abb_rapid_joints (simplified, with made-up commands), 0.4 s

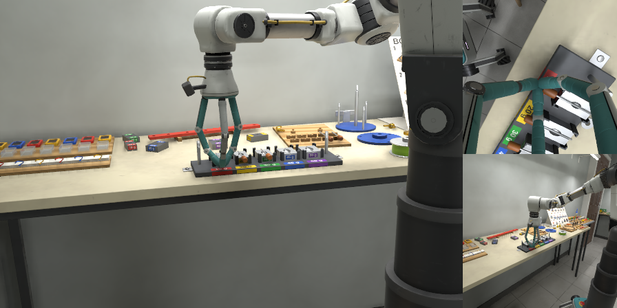R joints 56 37 -77 113 61 -92 113, 495 -101 33, 0 0 -100, 76 -65 0, 0, tips 0 -8 198, 5 0 199, -5 0 199. Torso joints 419. Base. Camera -183 696 342, 61 -75 -27, -78 -63 -3
MoveAbsJ [55.7,37.2,-77.1,113.0,61.2,-92.0,112.7], v10, fine, tool0;
g_MoveTo 0.0;
Set_thumb [0.0,-8.1,198.5];
Set_index [5.1,0.5,198.7];
Set_middle [-5.3,0.1,199.3];
Set_torso [418.7];
Set_base [0.0,0.0,0.0];

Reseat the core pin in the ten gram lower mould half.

MoveAbsJ [56.5,37.2,-77.7,115.0,61.6,-92.7,114.9], v30, fine, tool0;
Set_thumb [0.0,-3.9,197.0];
Set_index [-0.2,2.5,197.3];
Set_middle [0.7,1.1,197.3];
Set_base [0.0,-0.1,0.0];
